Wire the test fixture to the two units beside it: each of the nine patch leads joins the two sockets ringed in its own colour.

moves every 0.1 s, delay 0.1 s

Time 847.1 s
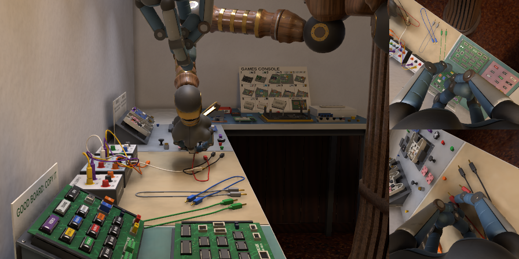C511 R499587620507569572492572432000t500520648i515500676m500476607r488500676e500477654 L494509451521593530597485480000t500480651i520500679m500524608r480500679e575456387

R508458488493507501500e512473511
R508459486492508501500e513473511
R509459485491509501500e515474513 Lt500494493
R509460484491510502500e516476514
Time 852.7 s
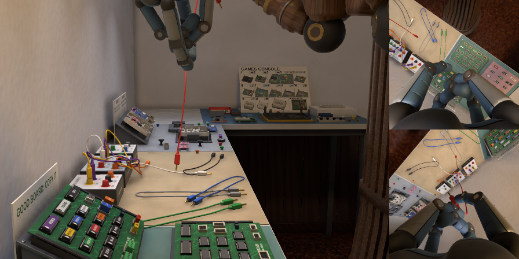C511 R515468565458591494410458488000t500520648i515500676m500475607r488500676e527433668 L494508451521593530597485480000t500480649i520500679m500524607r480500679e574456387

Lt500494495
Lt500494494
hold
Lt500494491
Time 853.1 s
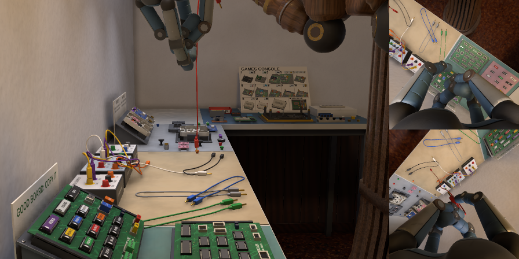C511 R515468565458591494410458488000t500520648i514500676m500476607r488500676e527433667 L494508451521593530597485480000t500480650i520500679m500524608r480500679e574456387

hold
hold
Lt500494493
hold
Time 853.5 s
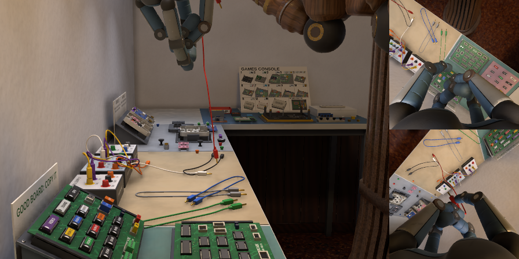C511 R515468565458591494410458488000t500520648i515500676m500476607r488500676e527433667 L495508451521593530597485480000t500480648i520500679m500524607r480500679e574456387

Lt500494494
Lt500494494
Lt500494495
Lt500494494
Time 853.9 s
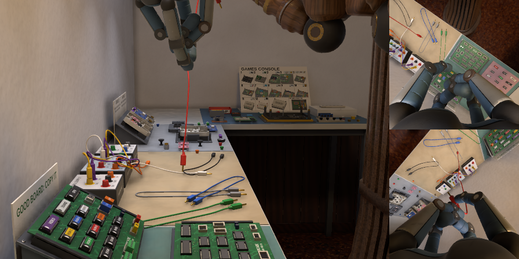C511 R515468565458591494410458488000t500520648i515500676m500476607r488500676e527433667 L494508451521593530597485480000t500480650i520500679m500524607r480500679e574456387

hold
Lt500494491
hold
hold
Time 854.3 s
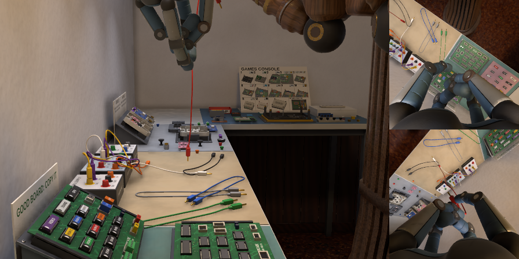C511 R515468565458591494410458488000t500520648i515500676m500476607r488500676e527433668 L495508451521593530597485480000t500480649i520500679m500524608r480500679e574456387

Lt500494493
hold
Lt500494494
Lt500494494
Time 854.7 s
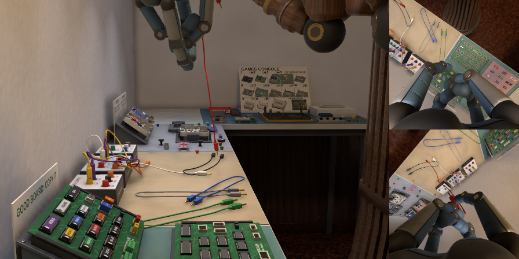C511 R515468565458591494410458488000t500520648i515500676m500475607r488500676e527433667 L495508451521593530597485480000t500480649i520500679m500524607r480500679e574456387

Lt500494495
Lt500494494
hold
Lt500494491
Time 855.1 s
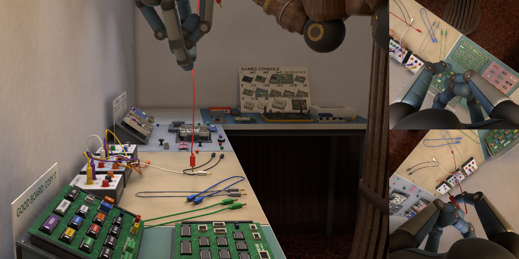C511 R515468565458591494410458488000t500520648i515500676m500476607r488500676e527433667 L494508451521593530597485480000t500480650i520500679m500524608r480500679e574456387

hold
hold
Lt500494493
hold
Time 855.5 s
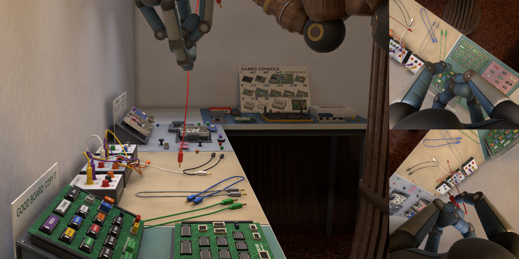C511 R515468565458591494410458488000t500520648i515500676m500476607r488500676e527433668 L494508451521593530597485480000t500480648i520500679m500524607r480500679e574456387

Lt500494494
Lt500494494
Lt500494495
Lt500494494
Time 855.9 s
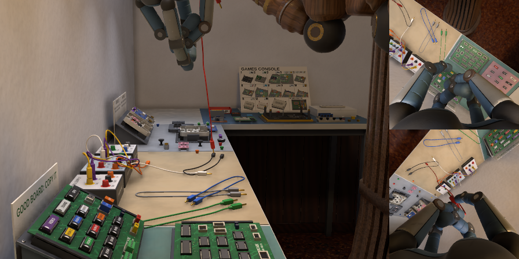C511 R515468565458591494410458488000t500520648i514500676m500476607r488500676e527433667 L495508451521593530597485480000t500480650i520500679m500524607r480500679e574456387

hold
Lt500494491
hold
hold
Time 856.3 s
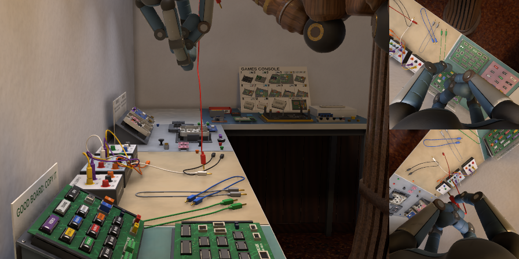C511 R515468565458591494410458488000t500520648i515500676m500476607r488500676e527433667 L494508451521593530597485480000t500480649i520500679m500524608r480500679e574456387

Lt500494493
hold
Lt500494494
Lt500494494
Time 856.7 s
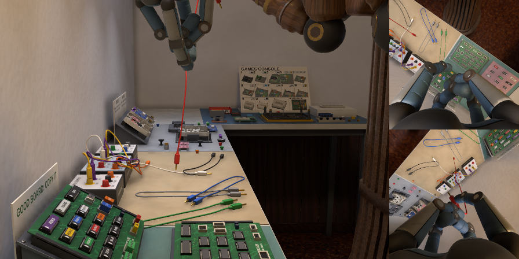C511 R515468565458591494410458488000t500520648i515500676m500475607r488500676e527433667 L494508451521593530597485480000t500480649i520500679m500524607r480500679e574456387

Lt500494495
Lt500494494
hold
Lt500494491
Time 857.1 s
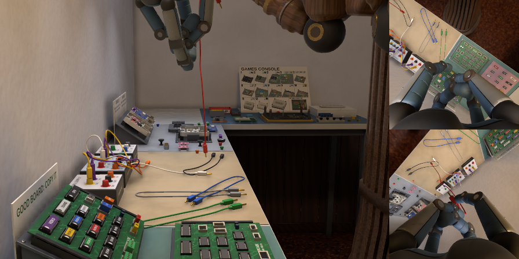C511 R515468565458591494410458488000t500520648i515500676m500476607r488500676e527433668 L494508451521593530597485480000t500480651i520500679m500524608r480500679e574456387

hold
hold
Lt500494493
hold
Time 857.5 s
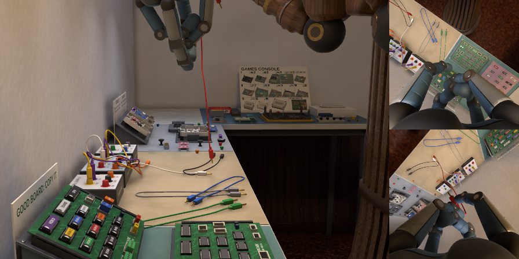C511 R515468565458591494410458488000t500520648i515500676m500476607r488500676e527433667 L494508451521593530597485480000t500480648i520500679m500524607r480500679e574456387

Lt500494494
Lt500494494
Lt500494495
Lt500494494
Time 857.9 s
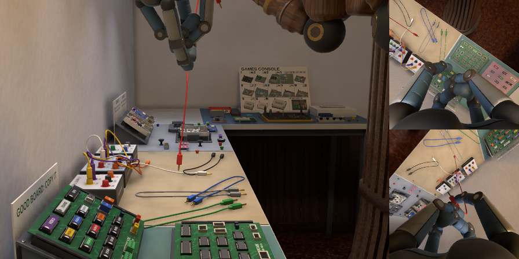C511 R515468565458591494410458488000t500520648i515500676m500476607r488500676e527433667 L494508451521593530597485480000t500480650i520500679m500524607r480500679e574456387

hold
Lt500494491
hold
hold
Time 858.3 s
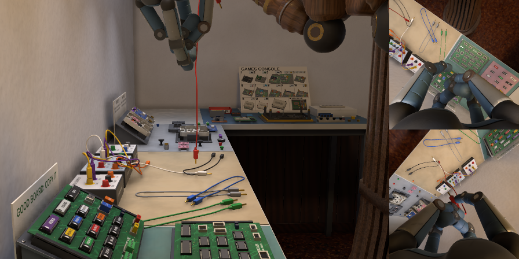C511 R515468565458591494410458488000t500520648i515500676m500476607r488500676e527433667 L494508451521593530597485480000t500480649i520500679m500524608r480500679e574456387

Lt500494493
hold
Lt500494494
Lt500494494
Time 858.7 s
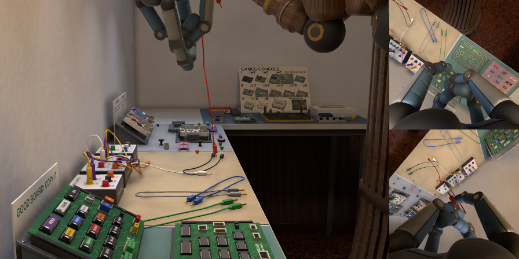C511 R515468565458591494410458488000t500520648i514500676m500475607r488500676e527433667 L494508451521593530597485480000t500480649i520500679m500524607r480500679e574456387

Lt500494495
Lt500494494
hold
Lt500494491
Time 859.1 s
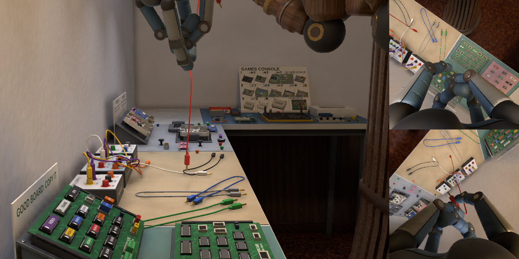C511 R515468565458591494410458488000t500520648i515500676m500476607r488500676e527433667 L494508451521593530597485480000t500480650i520500679m500524608r480500679e574456387

hold
hold
Lt500494493
hold
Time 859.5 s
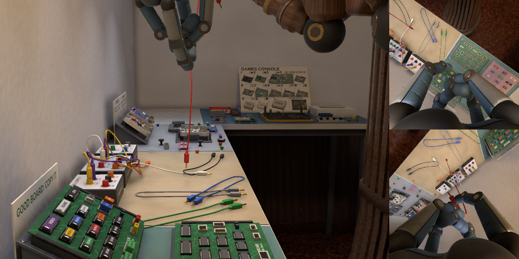C511 R515468565458591494410458488000t500520648i515500676m500476607r488500676e527433667 L494508451521593530597485480000t500480648i520500679m500524607r480500679e574456387

Lt500494494
Lt500494494
Lt500494495
Lt500494494
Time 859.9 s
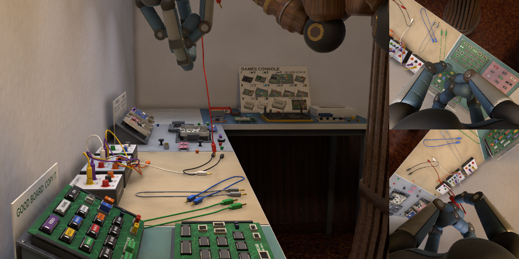C511 R515468565458591494410458488000t500520648i514500676m500476607r488500676e527433667 L494508451521593530597485480000t500480650i520500679m500524607r480500679e574456387

hold
Lt500494491
hold
hold
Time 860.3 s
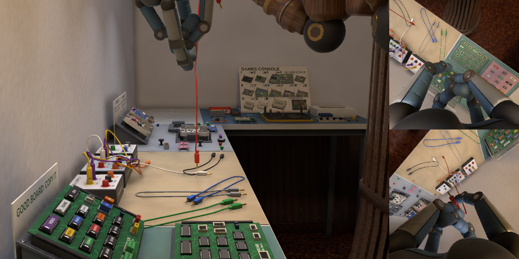C511 R515468565458591494410458488000t500520648i515500676m500476607r488500676e527433667 L494508451521593530597485480000t500480649i520500679m500524608r480500679e574456387

Lt500494493
hold
Lt500494494
Lt500494494
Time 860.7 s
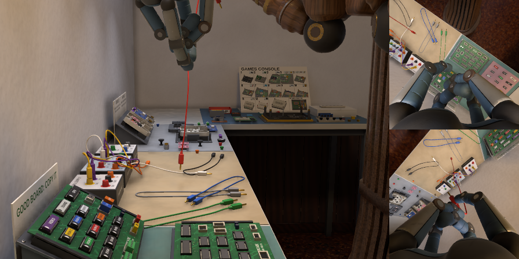C511 R515468565458591494410458488000t500520648i515500676m500475607r488500676e527433667 L494508451521593530597485480000t500480649i520500679m500524607r480500679e574456387

Lt500494495
Lt500494494
hold
Lt500494491
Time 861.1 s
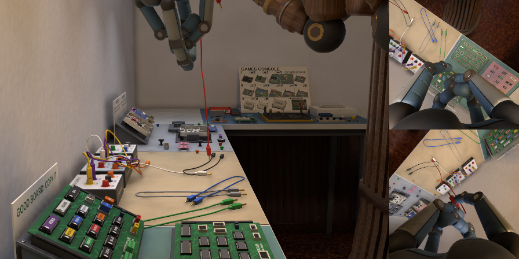C511 R515468565458591494410458488000t500520648i515500676m500476607r488500676e527433667 L494508451521593530597485480000t500480650i520500679m500524608r480500679e574456387

hold
hold
Lt500494493
hold
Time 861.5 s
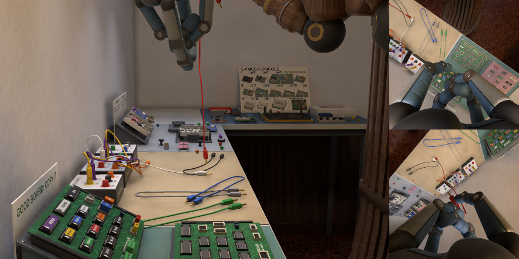C511 R515468565458591494410458488000t500520648i515500676m500476607r488500676e527433667 L494508451521593530597485480000t500480648i520500679m500524607r480500679e574456387

Lt500494494
Lt500494494
Lt500494495
Lt500494494
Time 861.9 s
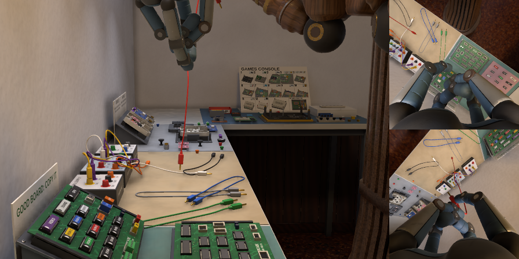C511 R515468565458591494410458488000t500520648i515500676m500476607r488500676e527433667 L495508451521593530597485480000t500480650i520500679m500524607r480500679e574456387

hold
Lt500494491
hold
hold
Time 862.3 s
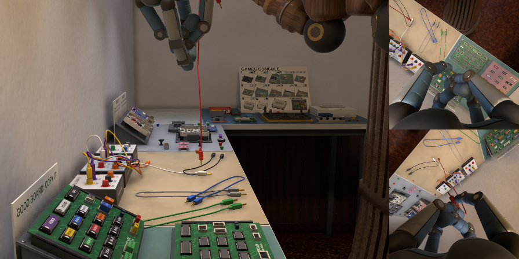C511 R515468565458591494410458488000t500520648i515500676m500476607r488500676e527433667 L494508451521593530597485480000t500480650i520500679m500524608r480500679e574456387

Lt500494493
hold
Lt500494494
Lt500494494
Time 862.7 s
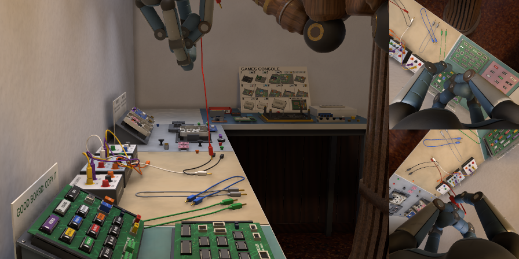C511 R515468565458591494410458488000t500520648i515500676m500475607r488500676e527433667 L494508451521593530597485480000t500480649i520500679m500524607r480500679e574456387

Lt500494495
Lt500494494
hold
Lt500494491
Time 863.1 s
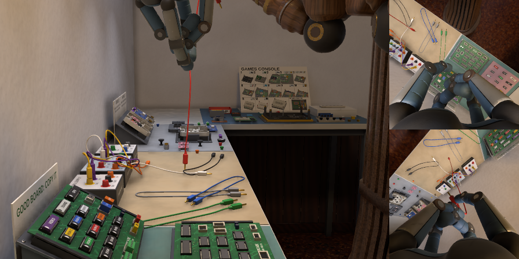C511 R515468565458591494410458488000t500520648i515500676m500476607r488500676e527433667 L494508451521593530597485480000t500480651i520500679m500524608r480500679e574456387

hold
hold
Lt500494493
hold
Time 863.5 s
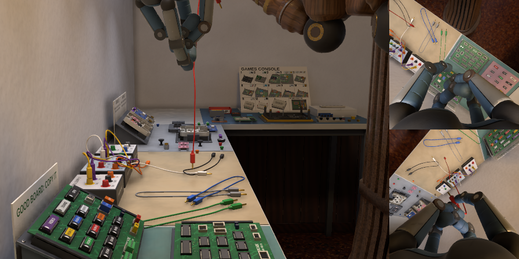C511 R515468565458591494410458488000t500520648i515500676m500476607r488500676e527433667 L494508451521593530597485480000t500480648i520500679m500524607r480500679e574456387

Lt500494494
Lt500494494
Lt500494495
Lt500494494
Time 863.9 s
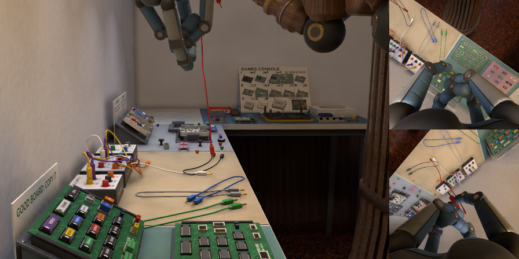C511 R515468565458591494410458488000t500520648i515500676m500476607r488500676e527433667 L494508451521593530597485480000t500480650i520500679m500524607r480500679e574456387

hold
Lt500494491
hold
hold
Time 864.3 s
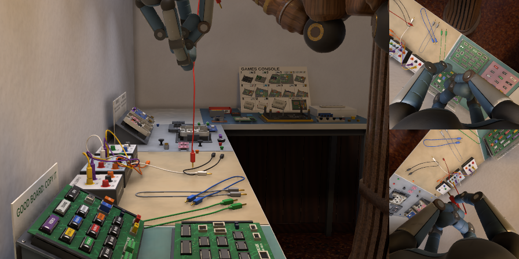C511 R515468565458591494410458488000t500520648i515500676m500476607r488500676e527433667 L494508451521593530597485480000t500480650i520500679m500524608r480500679e574456387

Lt500494493
hold
Lt500494494
Lt500494494
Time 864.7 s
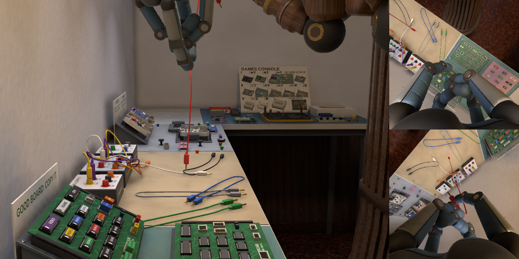C511 R515468565458591494410458488000t500520648i515500676m500475607r488500676e527433667 L494508451521593530597485480000t500480649i520500679m500524607r480500679e574456387

Lt500494495
Lt500494494
hold
Lt500494491
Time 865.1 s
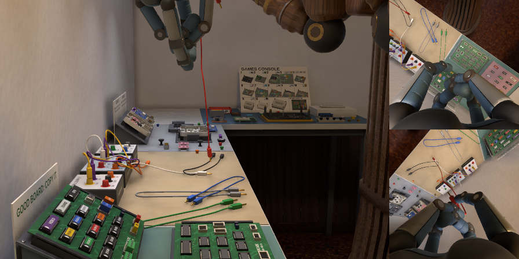C511 R515468565458591494410458488000t500520648i515500676m500476607r488500676e527433667 L494508451521593530597485480000t500480650i520500679m500524608r480500679e574456387

hold
hold
Lt500494493
hold
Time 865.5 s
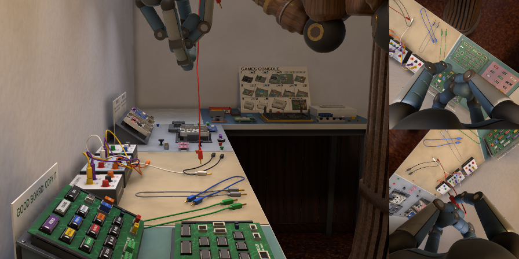C511 R515468565458591494410458488000t500520648i515500676m500476607r488500676e527433667 L494508451521593530597485480000t500480648i520500679m500524607r480500679e574456387

Lt500494494
Lt500494494
Lt500494495
hold
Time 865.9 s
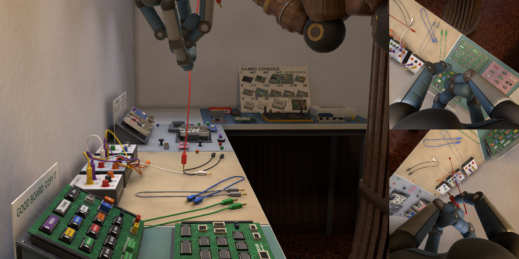C511 R515468565458591494410458488000t500520648i515500676m500476607r488500676e527433667 L495508451521593530597485480000t500480650i520500679m500524607r480500679e574456387

hold
Lt500494491
hold
Lt500494491
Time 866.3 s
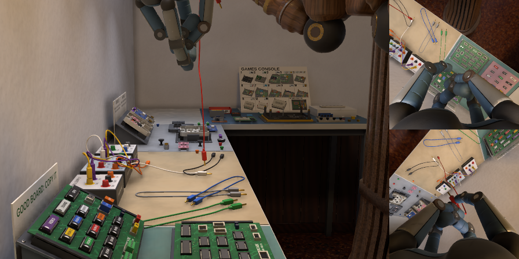C511 R515468565458591494410458488000t500520648i515500676m500476607r488500676e527433668 L494508451521593530597485480000t500480649i520500679m500524608r480500679e574456387

hold
hold
Lt500494494
Lt500494495
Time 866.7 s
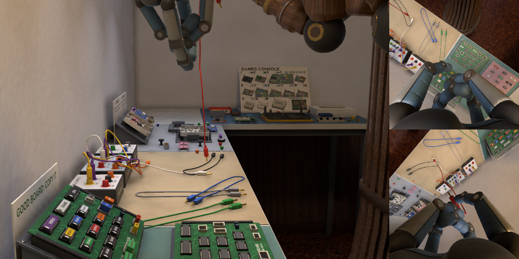C511 R515468565458591494410458488000t500520648i515500676m500475607r488500676e527433667 L494508451521593530597485480000t500480648i520500679m500524607r480500679e574456387

Lt500494495
hold
R502500501
R505505496500502500500 Lt500494491
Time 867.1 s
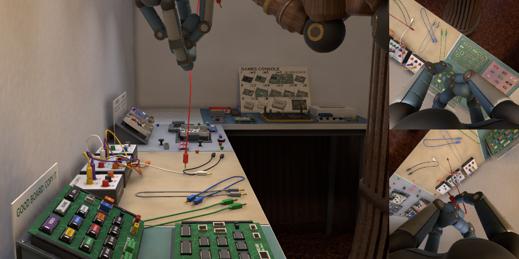C511 R515468565458591494410458488000t500520648i515500676m500476607r488500676e527433667 L494508451521593530597485480000t500480650i520500679m500524608r480500679e574456387

R508512489500506499500
R511522481500509498500e490492475
R514530475500511498500e478499464 Lt500494493
R514536473499513498500e468508456
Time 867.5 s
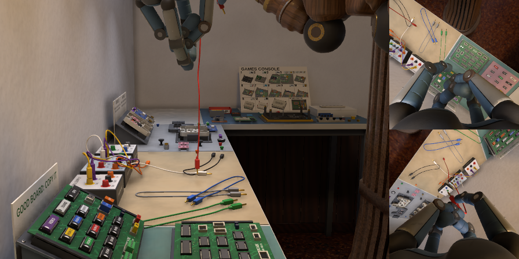C511 R518476559459591499409459497000t500520648i514500676m500476607r488500676e522430656 L495508451521593530597485480000t500480648i520500679m500524607r480500679e574456388

R513539474499514498500e466514453 Lt500494494
R512542476499514498500e470516454 Lt500494494
R510544478499514499500e473518455 Lt500494495
R508545480499513499500e474523457
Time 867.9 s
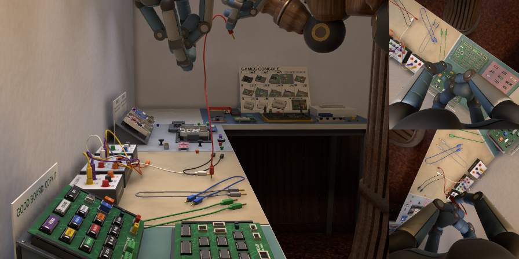C511 R523494547463592508409462517000t500520648i514500676m500476607r488500676e509435635 L494509451521593530597485480000t500480650i520500679m500524607r480500679e574456388

R505546481499512500500e480520462
R500546481499511501500 Lt500494491
R495545480499510501500
R488543479500508502500 Lt500494491
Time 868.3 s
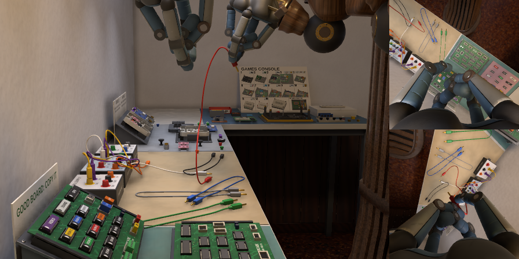C511 R523515538464592515414461534000t500520648i514500676m500476607r488500676e502442618 L494508451521593530597485480000t500480649i520500679m500524608r480500679e574456388

R481541479500506503500
R476538479501504504500 Lt500494494
R471535479501502505500
R468531478501500505500e494517478 Lt500494495
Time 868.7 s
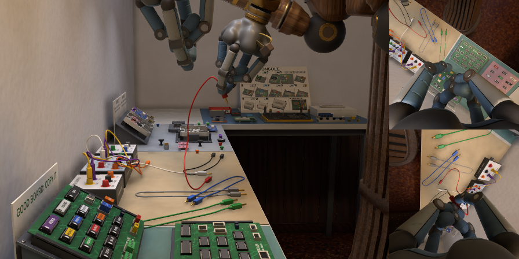C511 R514534528461590521420456540000t500520648i514500676m500475607r488500676e498451604 L494508451521593530597485480000t500480649i520500679m500524607r480500679e574456388

R465528479501499506500e495515480
R462525480501499506500e496516481 Lt500494494
R459523481502498506500e496516483
R456518482502498507500e497515484 Lt500494491
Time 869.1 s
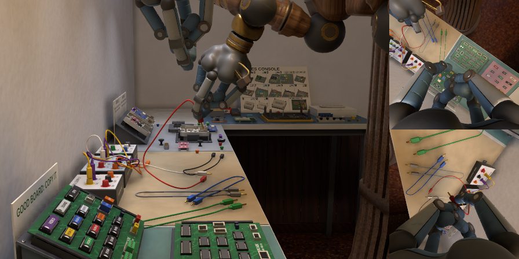C511 R498547519455586524424449539000t500520648i514500676m500476607r488500676e496457595 L495509451521593530597485480000t500480650i520500679m500524608r480500679e574456388

R455514483502498507500e498513485
R453510485502497507500e499510487
R451507487502497507500e499509490 Lt500494493
R450504490502497508500e500507490
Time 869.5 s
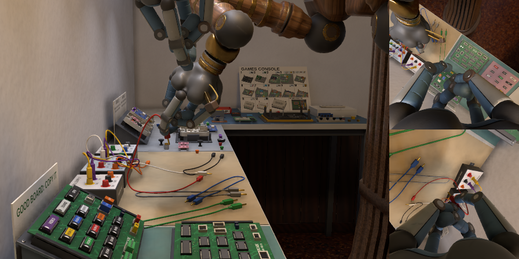C511 R477553511446580527428440534000t500520648i514500676m500476607r488500676e496462588 L494508451521593530597485480000t500480648i520500679m500524607r480500679e574456388

R449504493502497509500e500508490 Lt500494494
R450505498503498509500e499510492 Lt500494494
R453508504503499510500e499511492 Lt500494495
R464520506502499508500e497518494
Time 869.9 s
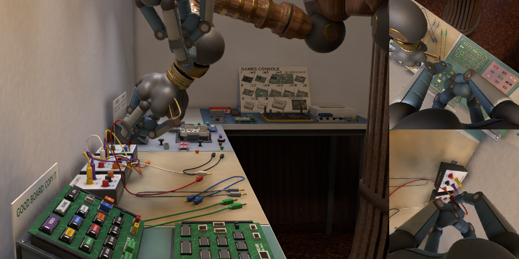C511 R455557508436571530435430529000t500520648i514500676m500476607r488500676e496466583 L494508451521593530597485480000t500480650i520500679m500524607r480500679e574456388

R478533506502499506500e496525493
R490533505e497524493 Lt500494491
R496525503e498518496
R499513502 Lt500494491
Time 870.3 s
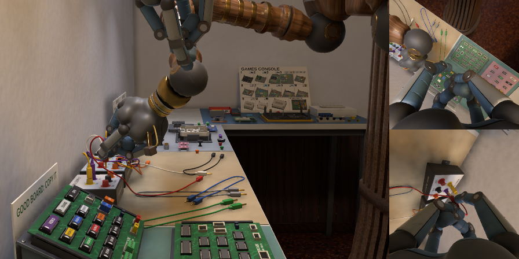C511 R446568510432566531440425527000t500520648i514500676m500476607r488500676e495473581 L494509451521593530597485480000t500480650i520500679m500524608r480500679e574456388

R500504502
R501500502 Lt500494494
hold
Lt500494495
